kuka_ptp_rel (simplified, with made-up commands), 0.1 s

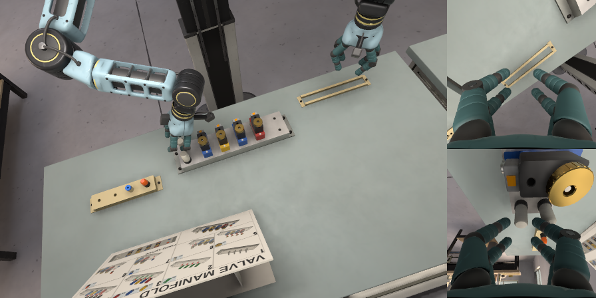R joints 65 41 -92 103 -123 101 -112, 420 -231 95, -1 -43 -90, 100 -4 0, 33, tips 19 -25 131, 19 24 131, -19 24 131, -19 -25 131. L joints 96 71 -111 116 -95 75 -87, 415 300 172, 1 0 -100, -67 -74 0, 35, tips 18 26 131, 19 -26 131, -19 -26 131, -19 26 131. Torso joints 842. Base. Camera 834 -110 763, -45 1 -89, 29 95 -14

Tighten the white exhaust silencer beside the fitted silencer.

R: PTP_REL {A1 0.03, A2 -0.04, A3 0.14, A4 -0.08, A5 0.20, A6 0.20, A7 0.26}
R: GRIP(20.4)
R: SET_thumb({thumb_x 0.0, thumb_y 5.6, thumb_z 0.0})
R: SET_index({index_x 0.0, index_y -5.8, index_z -0.1})
R: SET_middle({middle_x 0.0, middle_y -6.1, middle_z 0.0})
R: SET_ring({ring_x 0.0, ring_y 5.5, ring_z 0.0})
L: GRIP(35.5)
